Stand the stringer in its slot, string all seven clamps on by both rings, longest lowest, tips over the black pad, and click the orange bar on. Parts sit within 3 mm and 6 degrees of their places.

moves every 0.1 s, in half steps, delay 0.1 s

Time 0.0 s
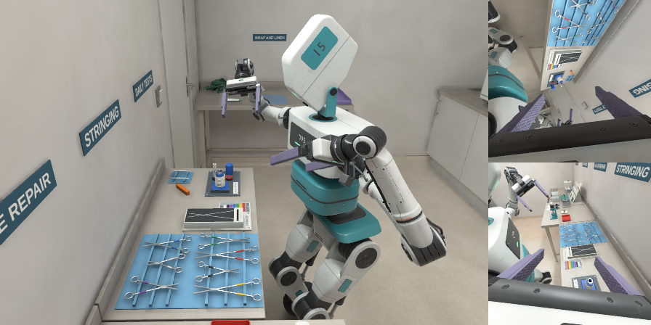C525 R497610593494556417403518518128e524634684 L534613483442552562419462455128e611641426

hold
B500500495
B500500483
B500500468
R500500503 L499500501 B500500453
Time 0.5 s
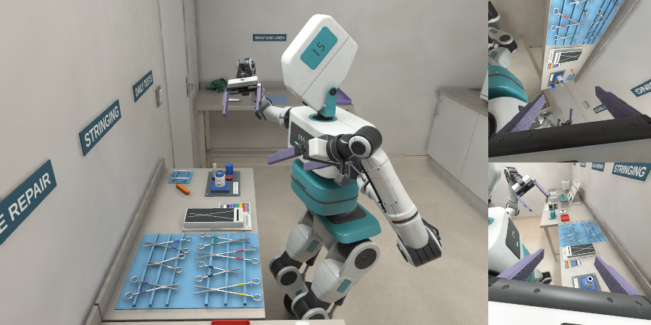C525 R498610597490556417404518523128e530634687 L530613486445552565417462459128e604641425

B500500441
L499500501 B500500434
B500500432
B500500434
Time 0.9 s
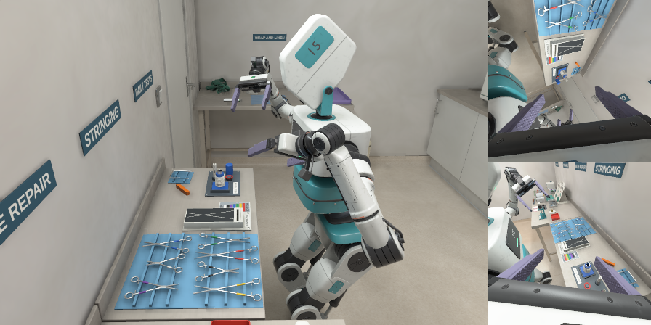C525 R507610614475555421411518541128e556635695 L516613499458552574410462476128e578641425

B500500440
B500500449
B500500462
B500500478
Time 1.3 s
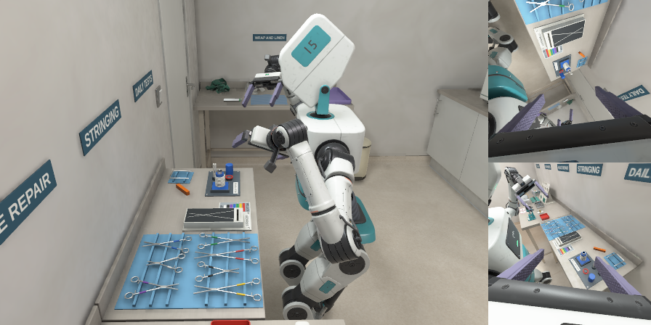C525 R517610626462555426418518555128e577635699 L507613511471552580408462491128e556641428

L501500499 B498500496
R500500497 B489500514
R500500497 B475499532
L507498496 B461498547
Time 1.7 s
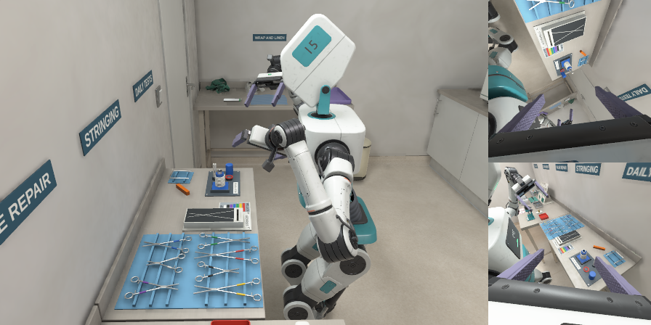C525 R519610623465556425416518552128e578634698 L513613508468552579408463488128e566641427

R504498499 B452498558
B449498563
B450497561
B456497554
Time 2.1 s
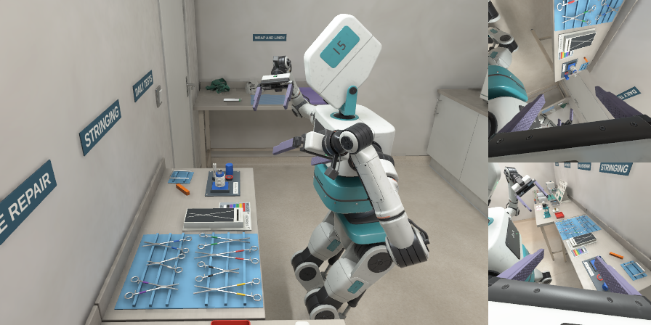C525 R531610610479556420408518536128e575634694 L547613495454552572412462471128e612641425

B467498541
B481499525
hold
R496502501 L493502501
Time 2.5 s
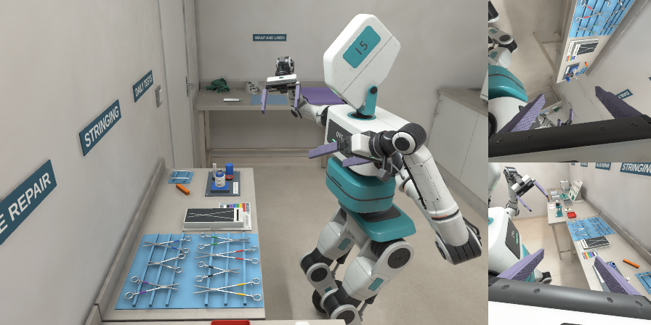C525 R537610605486556418406517528128e573634693 L563613492448552568415462463128e634641428

R499500501
hold
hold
hold
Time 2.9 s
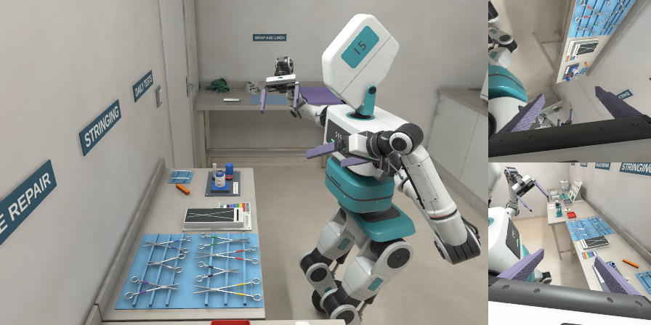C525 R536610605486556418406518528128e573634693 L562613492448552568415462464128e633641427

hold
R483502508497504500474 L489514497496506504460
R461506516492508500500 L475528493491514511460
R436510522486514499500 L457546491485522516460
R419514524485518498500 L444560488476528521500
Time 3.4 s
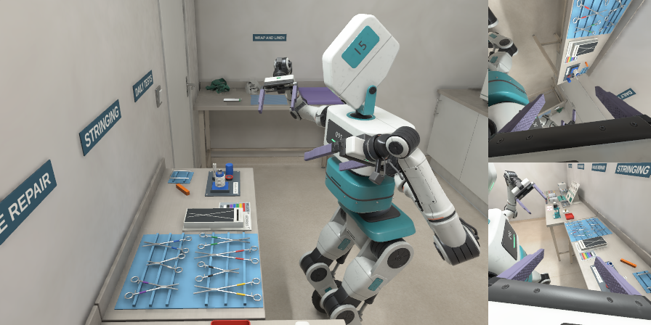C525 R531610607483552416407519531126e572640691 L558617491450553569415456472127e632643428

R404522527482522495500 L436572485465534526460
R393530531481524493500 L430580482454538530460e476470492
R389538529482524489500 L433578479449538530460e451486496
R391544525485524486500 L440570478449536527460
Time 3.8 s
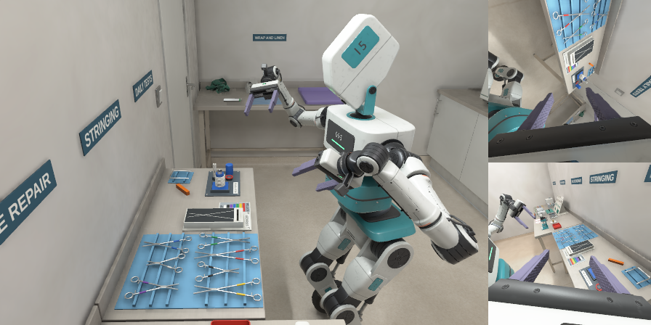C525 R509616613471541413414529542102e572648689 L544634488458563565423437510061e626639427

R394552522488522487500 L449562473448534523476
R397558520491522484500 L456556469445532520500
R399564513494524481500 L462548467445530517500
R400568509497524481500 L468542461447530513500
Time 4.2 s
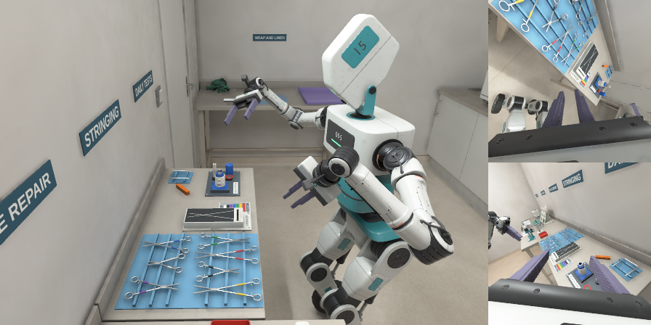C525 R486628618462538415426543552102e570646688 L533647482462579547442439554026e611641429

R405574505500524482500 L474538456447528510500
R406578501503524479500 L476534452447526507500e473482503
R411582494507526478500 L480532448447526504500e486468496
R414586488513526478500 L485530444450524502500e493470495
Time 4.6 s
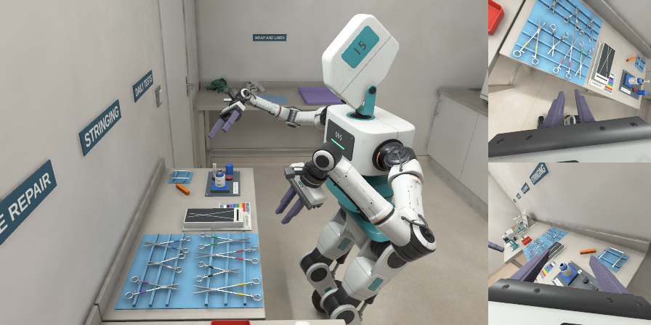C525 R466645618455545423444553563102e561646684 L527655472464591521460465585026e605637429

R417588486518528476500 L490528444456522499500e499476496
R422588484524530476500 L493528450462518496500e496482498
R427582485528530477500 L495528461472512498500
R434574486531530480500 L497526476482508498500
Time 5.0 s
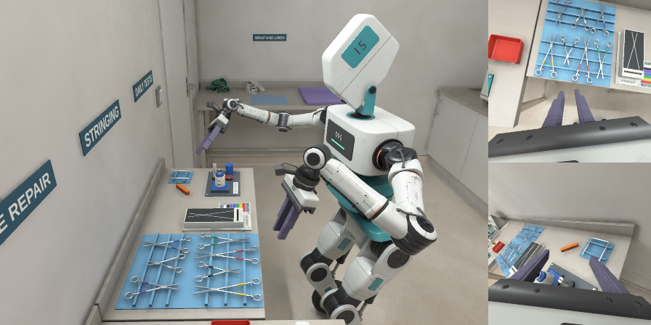C525 R448665615451564440468550580102e547648673 L525662460467594497474494596026e604634429

R442560493535528485500 L499516487490504498500
R449550497537528488500
R455538503537526491500
R457528506537524494500 L500500500
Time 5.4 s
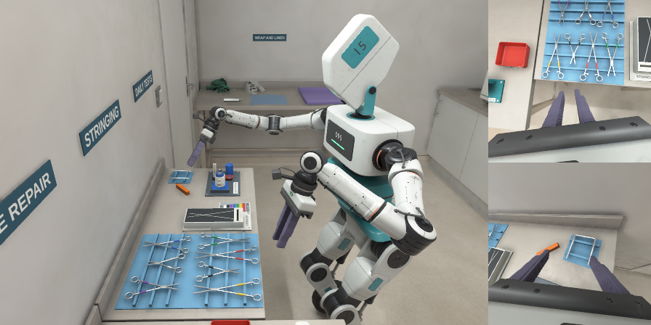C525 R436678613451581470490530595102e535645659 L525664458468594492477501597026e604634429

R463520509534520496500
R471514510531516499500
R480514510524512500500
R485514508515508502500
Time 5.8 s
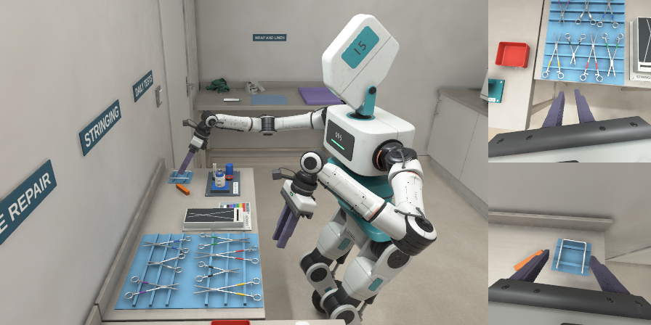C525 R429683615451587497504506600102e528642647 L525664458468594492477501597026e604634429

R491508505508504503500
hold
R501500499500500500500
hold
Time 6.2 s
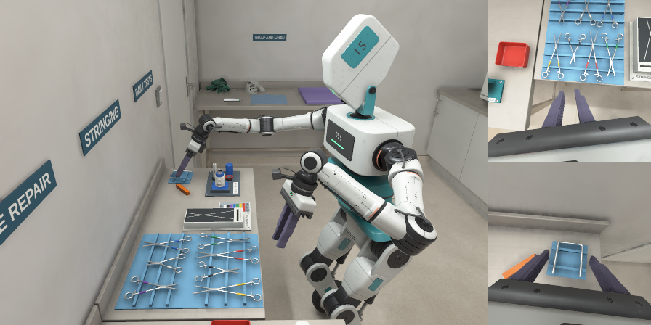C525 R427684616450586503507500600102e527642646 L525664458467594492477500597026e604634429

R500502500
R500508500
R501516499
R501522499
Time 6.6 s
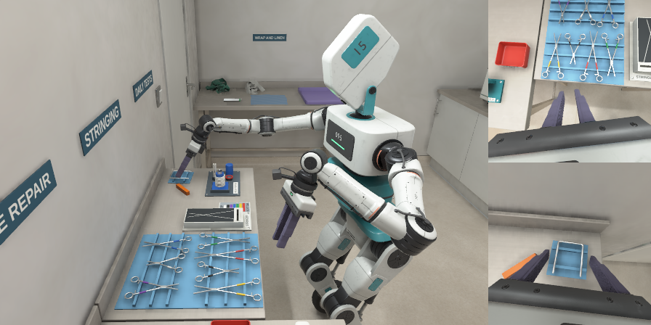C525 R427686616450587503507500600102e527642646 L525664458468594492477500597026e604634429

R500524500
R500522500
R500516500
R500508500
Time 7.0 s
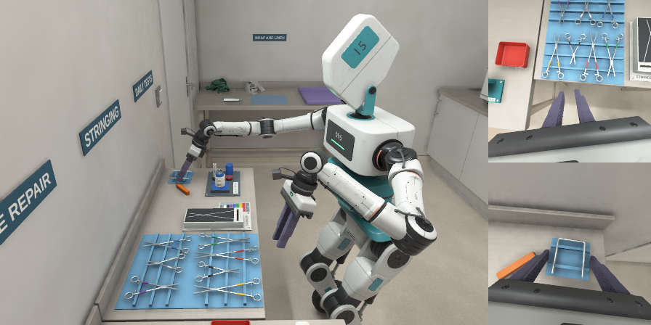C525 R427691616450587503507500600102e528644646 L525664458468594492477500597026e604634429

hold
R500500500
R500500500500500500460
R500500500500500500460
R500500500500500500460
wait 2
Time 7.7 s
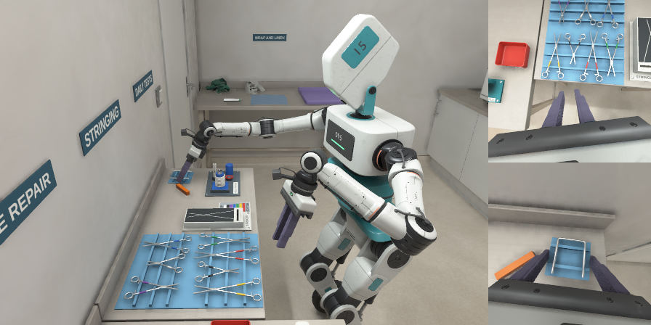C525 R427691616450587503507500600090e528644646 L525664458468594492477500597026e604634429

R500500500500500500460
R500500500500500500490
R500500500500500500490
R500500500500500500490
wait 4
R500480500501496499500
R501458499506492500500
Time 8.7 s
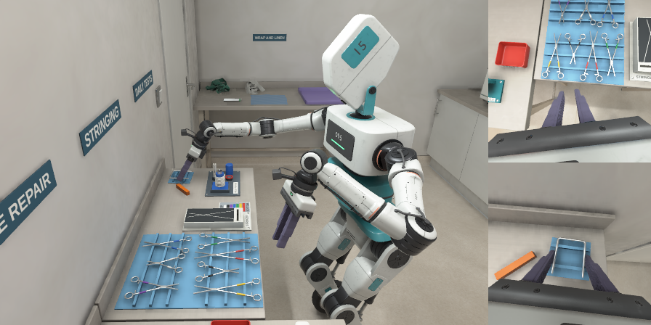C525 R428691616450587503507500600076e528644646 L525664458468594492477500597026e604634429

R505432490511480503500
R514418480521466505500
R531416459528454507500
R544426439534446508500
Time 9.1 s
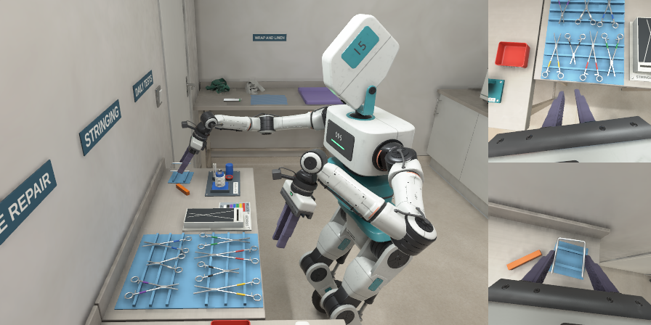C525 R430675613447585503487488598076e527638649 L525664458468594492477500597026e604634429

R555448424539440508500
R561468416546436510500
R566482412550432511500
R567492407555428510500
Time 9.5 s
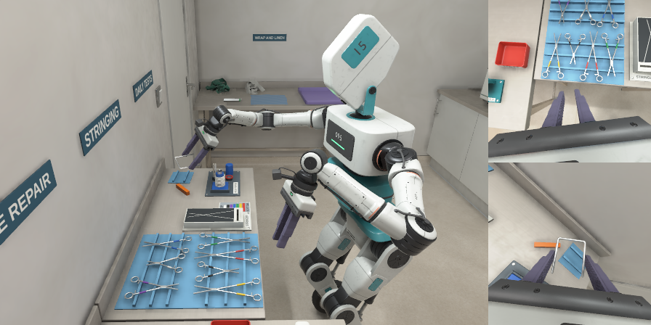C525 R442665596439579503448457574076e527635650 L525664458468594492477500597026e604634429

R566496409558428510500
R566496409562428512500
R569498409566428514500
R567498410567430512500
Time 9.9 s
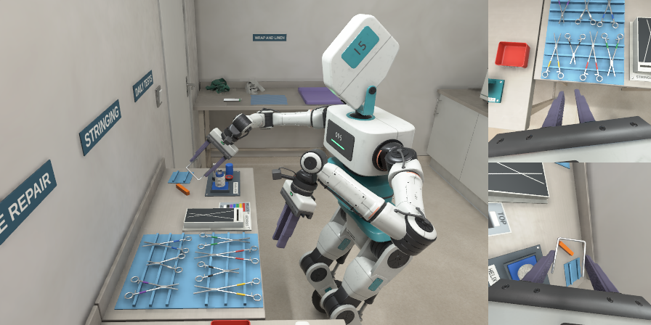C525 R457664576430571502429430511076e524632644 L525664458468594492477500597026e604634429

R566496409570434512500
R566496409570438512500
R567498407569442514500e486446416 Le499500501
R569502409567444512500e494420403
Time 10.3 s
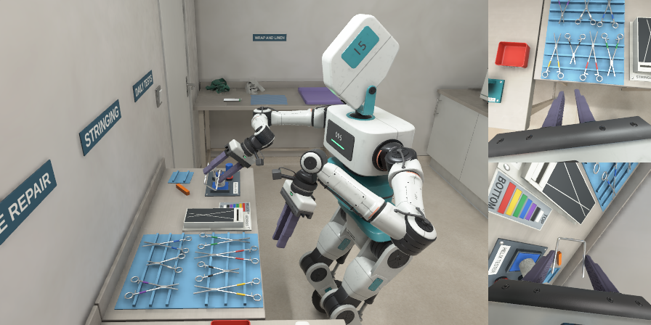C525 R472663556422563501448437442076e520623627 L525664458468594492477500597026e604635429

R567506410566450511500e503422395
R564510413560456510500e515436388
R561514421555462510500e522460392
R553522434551466508500e523482409
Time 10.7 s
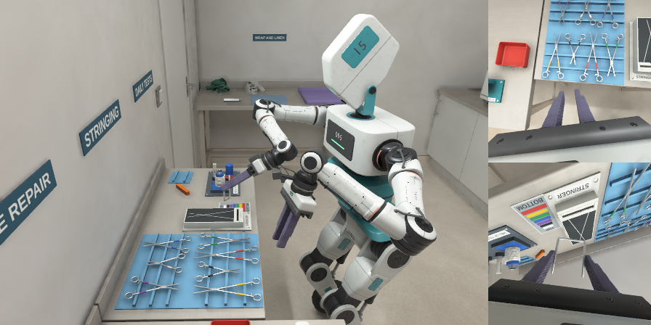C525 R486665536416554500482473406076e523609603 L525664458468594492477500597026e604635429

R534526454541474506500
R517528474528482504500
R508518491513490502500
R501506499503496500500
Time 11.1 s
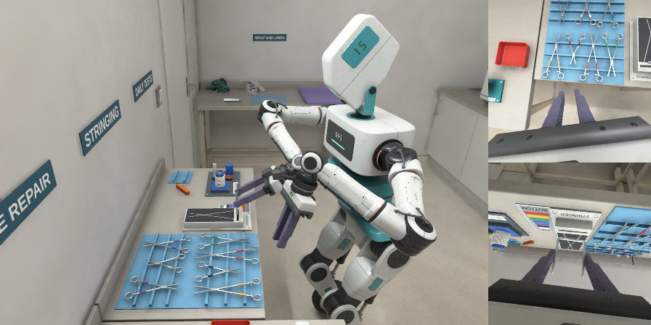C525 R493671528413550500500499400076e526609593 L525664458468594492477500597026e604635429

hold
hold
R501506499
R503514500501500501500
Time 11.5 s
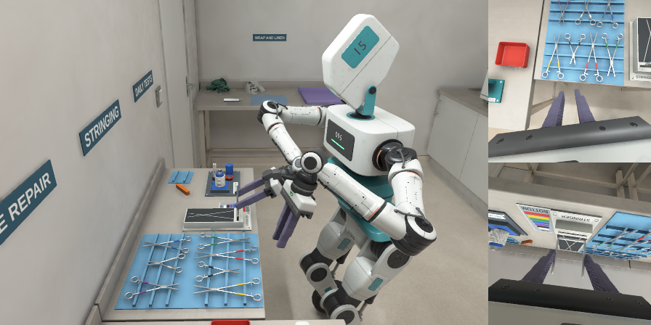C525 R493671528414550499500500400076e526609593 L525664458467594492477500597026e604635429

R503522500
R500526500
R500528500
R500526500
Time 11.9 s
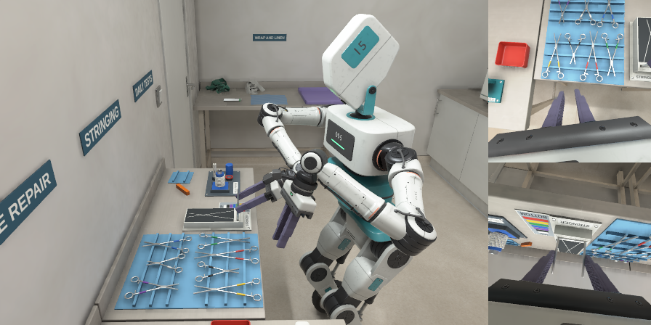C525 R493676528413549500500500400076e526612591 L525664458468594492477500597026e604635429

R500522500
R500516500
hold
hold
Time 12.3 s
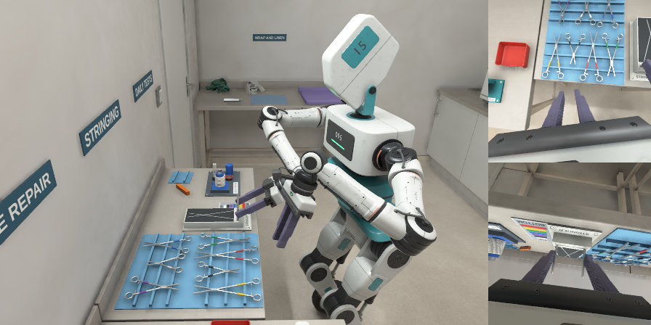C525 R493680528413550500501500400076e526614591 L525664458468594492477500597026e604635429

hold
R500500500500500500527
hold
hold
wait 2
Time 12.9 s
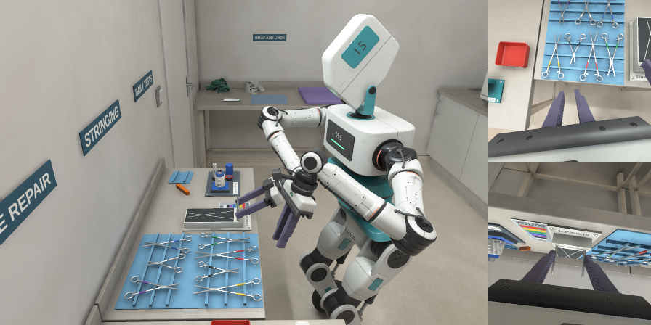C525 R493680528413550500501500400094e526614591 L525664458468594492477500597026e604635429

hold
hold
hold
R501490499
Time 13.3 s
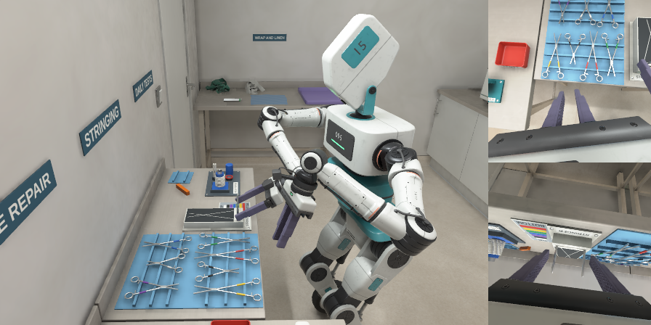C525 R493680528413550500501500400103e526614591 L525664458468594492477500597026e604635429

R501472499
R500456500
R499448501
R499444501496502498500
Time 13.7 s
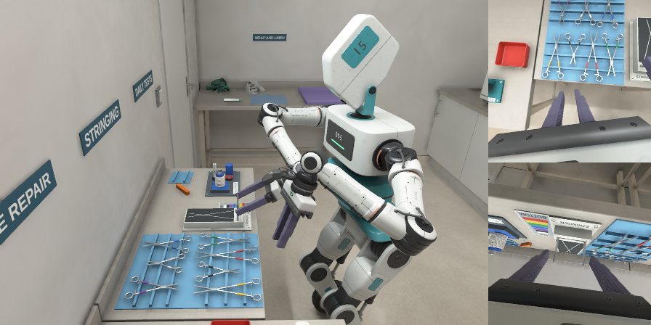C525 R493672527413550499501500400103e526609592 L525664458467594492477500597026e604635429

R498444504490504498500
R491450511481508493509
R480462523470514487500
R471474531458520484500e481508571
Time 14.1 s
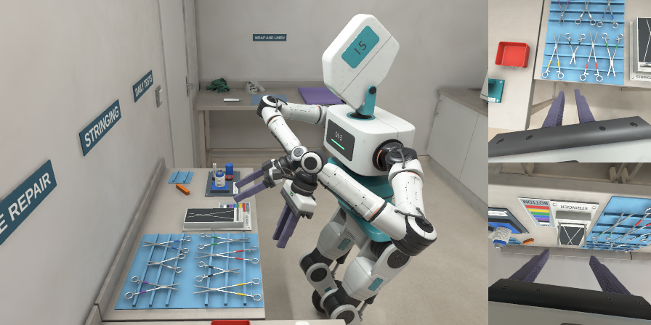C525 R491661530416554497494486401104e525604601 L525664458467594492477500597026e604635429

R467484535453526480500e480522577
R465490539447532477500
R467496538443536473500
R467498538441540470500
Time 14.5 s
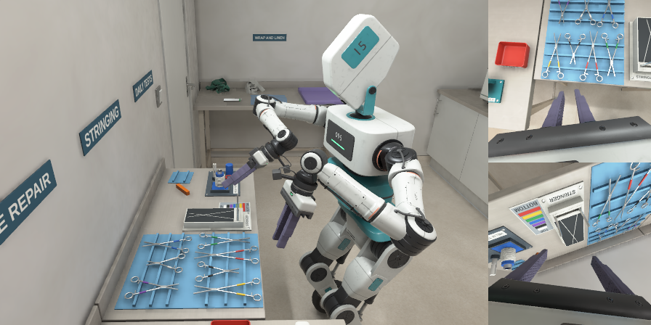C525 R484658538426566492467453418112e521610618 L525664458467594492477500597026e604635429

R465502539441544467500
R467504541444548464500
R468504539445552463500
R470504538448554463500
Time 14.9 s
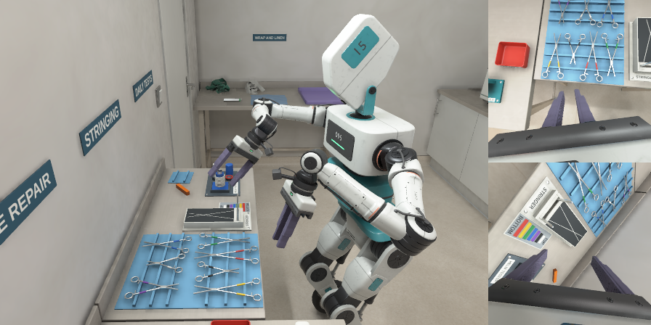C525 R477659547441579484429440463112e521617632 L525664458467594492477500597026e604635429

R468504539453556462500
R468504539458556459500
R468504539461556460500
R468506539467554463500
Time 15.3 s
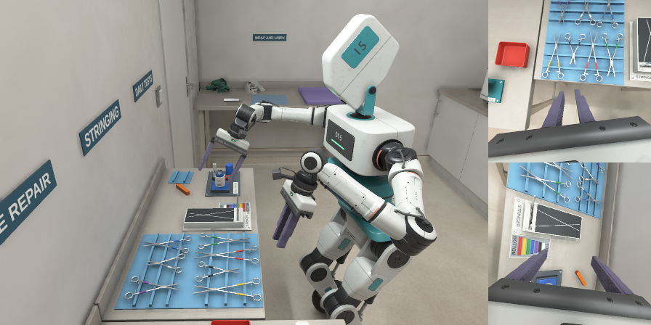C525 R470660556459588477409462516112e522622638 L525664458467594492477500597026e604635429

R468506539472550463500
R468508539478546466500
R465510539483540472500
R471516534488532478500
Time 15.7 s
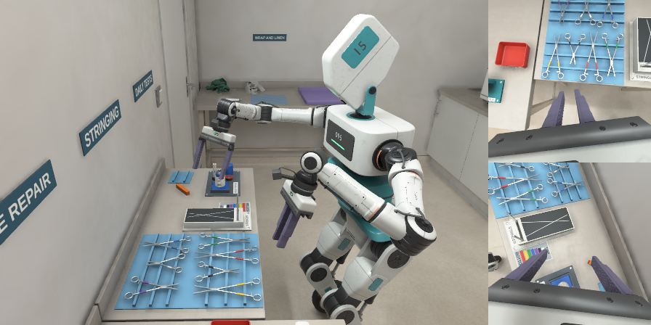C525 R462662564474593473415492553112e523624639 L525664458467594492477500597026e604635429

R480524523492522485500
R491522511496512493500
R496512504
R499502501
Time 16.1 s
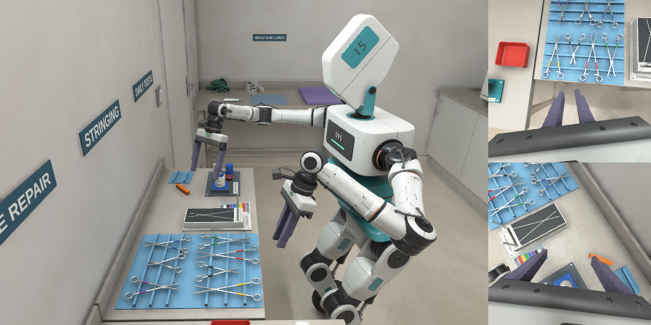C525 R460666567478593472421500562112e523626639 L525664458468594492477500597026e604635429

R500500500500500500500
hold
hold
B505500495
B517500483
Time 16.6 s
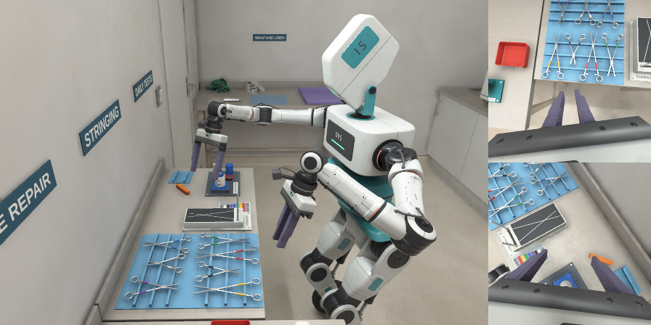C525 R459665568478593472422500562112e522626640 L524664458467594492477500597026e603635429

B532499467
R496504504 B545498454
R497504505 L494502503 B551498447
B550498448
